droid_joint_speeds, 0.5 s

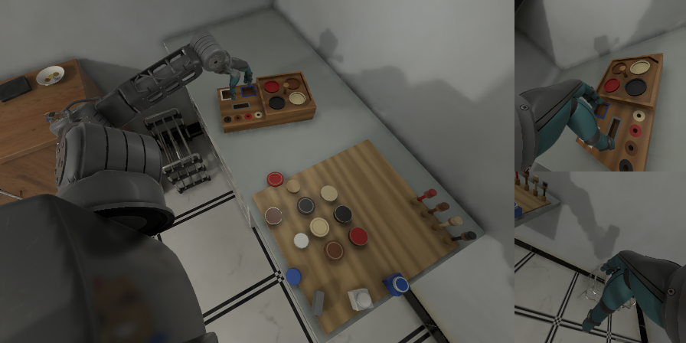R joints -54 54 47 131 58 -57 14, 367 -465 928, 0 0 -100, 100 0 0, 96, tips 15 -12 123, 21 106 124, 4 106 125, -13 107 122. L joints -45 43 53 112 47 -66 27, 315 662 903, 0 -5 -100, -76 -65 3, 75, tips 15 -2 124, 23 -91 126, 6 -92 125, -10 -41 66. Torso joints 357. Base. Head 72 64. Camera 179 59 1500, 14 42 -90, 95 -31 0

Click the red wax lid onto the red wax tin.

[0.00, 0.00, 0.00, 0.00, 0.00, 0.00, 0.00, 0.00, 0.000, 0.000, 0.000, 0.000, 0.000, 0.000, 0.000, 0.000, 0.000, 0.000, 0.000, 0.000, -0.06, 0.04, -0.12, 0.14, 0.40, 0.19, -0.52, 0.22, 0.000, 0.000, 0.000, 0.000, 0.000, 0.000, 0.000, 0.000, 0.000, 0.000, 0.000, 0.000, 0.000, 0.000, 0.000, 0.000, 0.00, 0.00]
